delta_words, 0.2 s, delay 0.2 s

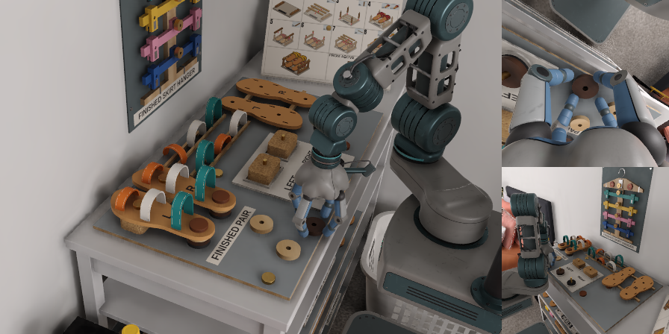R 191 843 972, 0 100 0, -62 0 -78, 62, tips 0 -41 158, 33 0 162, 0 40 157, -33 0 163. Base. Camera 876, 4 59 81, 100 -6 0

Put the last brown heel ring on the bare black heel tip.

R right 8 up 51 away 26 tipaway 0 open 1t500500500i494500499m500500500r505500499 B500500500
